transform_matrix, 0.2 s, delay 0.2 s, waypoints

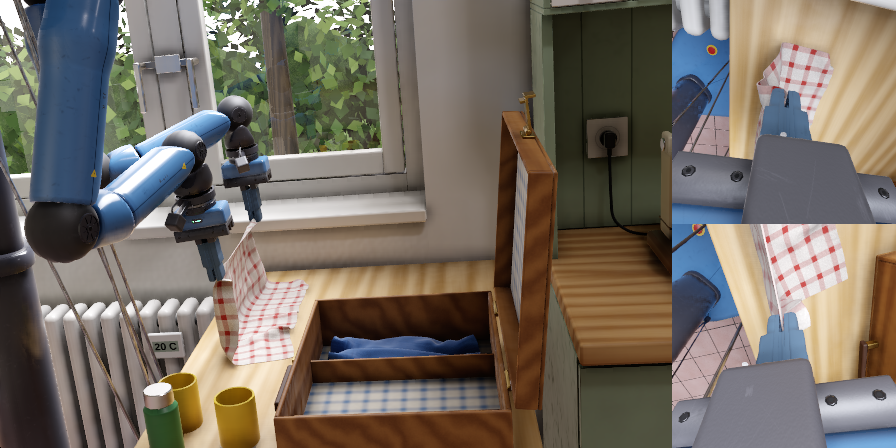R 229 -106 165, 12 0 -99, 84 -53 10, 2. L 416 191 165, 6 -4 -100, 85 -53 7, 2. Base. Camera -165 -1516 659, 39 87 -28, 90 -43 -10
right matrix: 0.528 0.840 0.120 0.229 0.846 -0.533 0.004 -0.106 0.068 0.100 -0.993 0.165; gripper: 0.002
left matrix: 0.528 0.847 0.062 0.416 0.849 -0.527 -0.038 0.191 0.001 0.073 -0.997 0.165; gripper: 0.002
base: 0.000 0.000 0.000

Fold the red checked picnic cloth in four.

right matrix: 0.531 0.843 0.083 0.211 0.845 -0.534 0.026 -0.095 0.067 0.056 -0.996 0.145; gripper: 0.004
left matrix: 0.529 0.847 0.057 0.398 0.849 -0.527 -0.035 0.203 0.000 0.067 -0.998 0.146; gripper: 0.000
base: 0.000 0.000 0.001
